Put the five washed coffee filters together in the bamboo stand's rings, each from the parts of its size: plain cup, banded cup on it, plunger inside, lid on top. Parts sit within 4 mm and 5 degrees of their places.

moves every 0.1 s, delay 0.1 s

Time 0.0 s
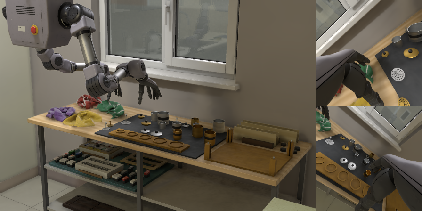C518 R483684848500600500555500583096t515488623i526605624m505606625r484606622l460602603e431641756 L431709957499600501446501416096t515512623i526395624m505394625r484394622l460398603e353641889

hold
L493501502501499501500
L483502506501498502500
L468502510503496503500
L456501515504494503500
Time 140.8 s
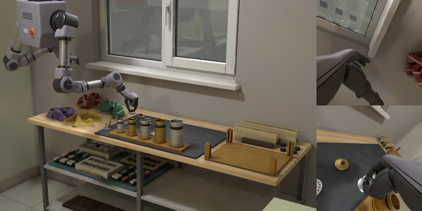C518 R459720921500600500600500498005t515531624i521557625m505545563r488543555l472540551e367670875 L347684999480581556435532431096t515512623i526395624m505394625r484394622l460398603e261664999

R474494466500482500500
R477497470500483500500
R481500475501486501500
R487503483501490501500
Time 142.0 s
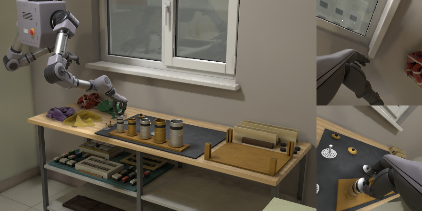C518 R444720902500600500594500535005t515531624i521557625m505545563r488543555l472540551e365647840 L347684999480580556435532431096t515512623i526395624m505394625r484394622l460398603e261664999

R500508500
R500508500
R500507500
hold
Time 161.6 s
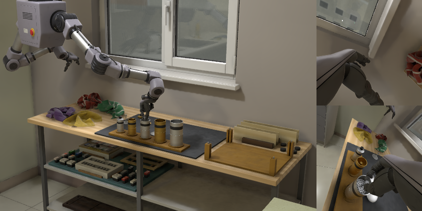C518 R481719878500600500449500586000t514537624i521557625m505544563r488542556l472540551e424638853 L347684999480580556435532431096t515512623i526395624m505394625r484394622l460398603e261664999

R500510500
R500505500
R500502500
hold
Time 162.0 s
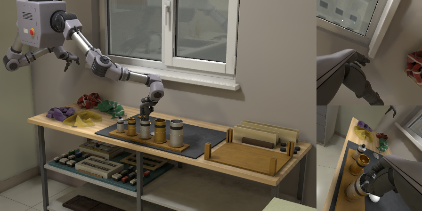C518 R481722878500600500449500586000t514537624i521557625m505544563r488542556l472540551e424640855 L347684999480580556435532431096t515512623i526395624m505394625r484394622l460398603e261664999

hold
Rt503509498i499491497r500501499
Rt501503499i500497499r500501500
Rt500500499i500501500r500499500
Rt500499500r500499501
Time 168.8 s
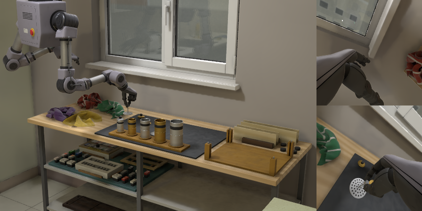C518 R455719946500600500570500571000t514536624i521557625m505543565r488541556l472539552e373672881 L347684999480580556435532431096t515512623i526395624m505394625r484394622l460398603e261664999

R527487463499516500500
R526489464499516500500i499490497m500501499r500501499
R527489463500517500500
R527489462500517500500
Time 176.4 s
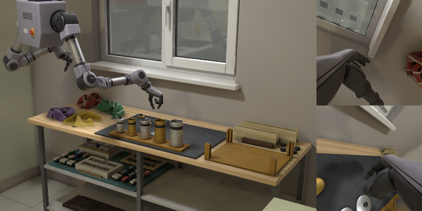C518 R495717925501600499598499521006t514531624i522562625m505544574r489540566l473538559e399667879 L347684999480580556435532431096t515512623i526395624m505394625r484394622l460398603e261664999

R479512552501483500500
R479512552500483500500
R479512551500484501500
R480512552501484501500
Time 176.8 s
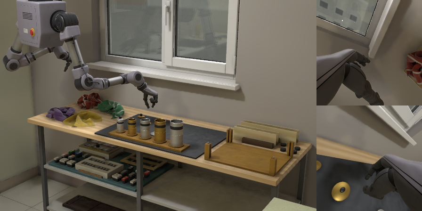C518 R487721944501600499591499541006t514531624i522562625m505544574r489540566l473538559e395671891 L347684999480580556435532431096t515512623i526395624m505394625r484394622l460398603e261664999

R480512552501484501500
R479513552500484500500
R479513551500484500500
R481517547500484500500
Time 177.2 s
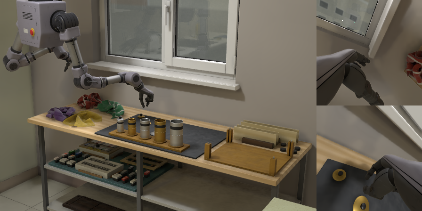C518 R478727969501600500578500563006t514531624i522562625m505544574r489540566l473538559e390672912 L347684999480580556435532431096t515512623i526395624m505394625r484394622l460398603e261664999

R483520543500485501500
R488522529501489501500
R493520516501492500500
R497514505
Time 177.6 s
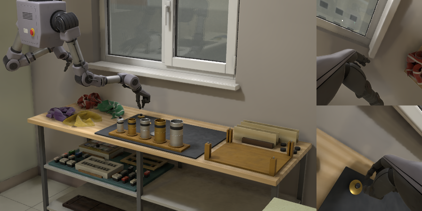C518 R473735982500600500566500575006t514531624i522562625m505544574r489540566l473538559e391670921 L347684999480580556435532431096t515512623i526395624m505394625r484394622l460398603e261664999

R499505502500498500500
hold
hold
R501503499t500497500i500502500
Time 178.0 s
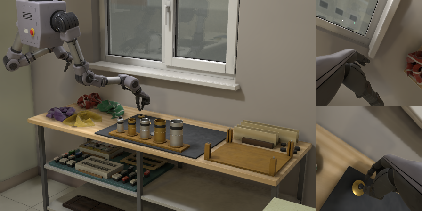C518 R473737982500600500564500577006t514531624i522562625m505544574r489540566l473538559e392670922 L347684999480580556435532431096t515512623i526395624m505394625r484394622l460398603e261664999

R501507499t501494500i501506500
R501509499t501493500i501507500
R500509499
R500508500
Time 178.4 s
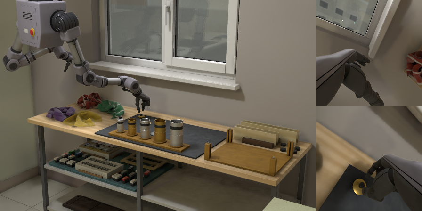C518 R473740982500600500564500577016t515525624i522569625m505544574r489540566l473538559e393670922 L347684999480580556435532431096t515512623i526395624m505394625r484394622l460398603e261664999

R500509500
R500508500
R500509500
R500508500
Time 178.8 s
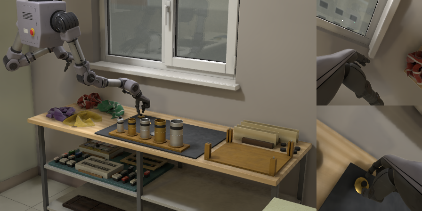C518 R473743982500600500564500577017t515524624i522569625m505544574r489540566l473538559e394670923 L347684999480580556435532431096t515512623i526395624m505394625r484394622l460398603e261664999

R500508500
hold
hold
R500500500
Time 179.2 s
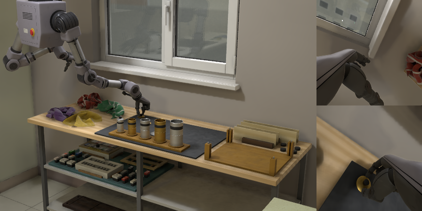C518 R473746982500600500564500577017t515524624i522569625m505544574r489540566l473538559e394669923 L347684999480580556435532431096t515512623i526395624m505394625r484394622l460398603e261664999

hold
Rt500501500i500499500
Rt500504500i500496500
Ri500496500
Rt500503500i500495500
Rt500503500i500495500
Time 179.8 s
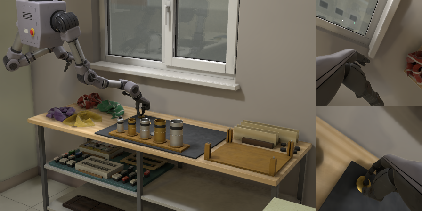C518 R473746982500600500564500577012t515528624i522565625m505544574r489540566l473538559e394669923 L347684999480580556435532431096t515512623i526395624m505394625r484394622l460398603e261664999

Ri500495500
Rt500503500i500495500
Rt500503500i500495500
Rt500503500i500495500
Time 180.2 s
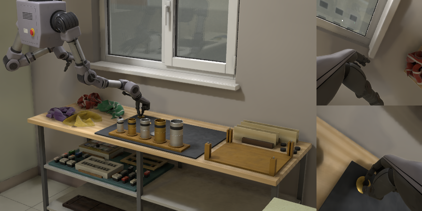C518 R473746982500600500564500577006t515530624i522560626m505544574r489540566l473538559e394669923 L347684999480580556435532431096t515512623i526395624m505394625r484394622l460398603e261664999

Rt500502500i500497499
Rt500507498i499492497m500500498r500500498l500500498
Rt501513496i499487494m500500497r500500497
R500499500t502514496m500500497r500500497l500500497
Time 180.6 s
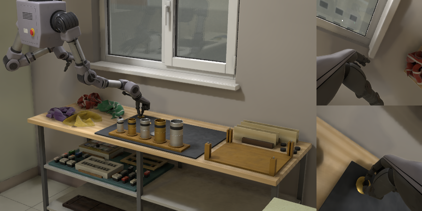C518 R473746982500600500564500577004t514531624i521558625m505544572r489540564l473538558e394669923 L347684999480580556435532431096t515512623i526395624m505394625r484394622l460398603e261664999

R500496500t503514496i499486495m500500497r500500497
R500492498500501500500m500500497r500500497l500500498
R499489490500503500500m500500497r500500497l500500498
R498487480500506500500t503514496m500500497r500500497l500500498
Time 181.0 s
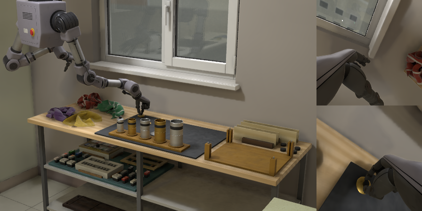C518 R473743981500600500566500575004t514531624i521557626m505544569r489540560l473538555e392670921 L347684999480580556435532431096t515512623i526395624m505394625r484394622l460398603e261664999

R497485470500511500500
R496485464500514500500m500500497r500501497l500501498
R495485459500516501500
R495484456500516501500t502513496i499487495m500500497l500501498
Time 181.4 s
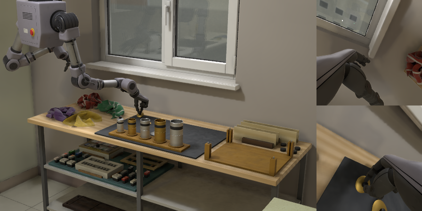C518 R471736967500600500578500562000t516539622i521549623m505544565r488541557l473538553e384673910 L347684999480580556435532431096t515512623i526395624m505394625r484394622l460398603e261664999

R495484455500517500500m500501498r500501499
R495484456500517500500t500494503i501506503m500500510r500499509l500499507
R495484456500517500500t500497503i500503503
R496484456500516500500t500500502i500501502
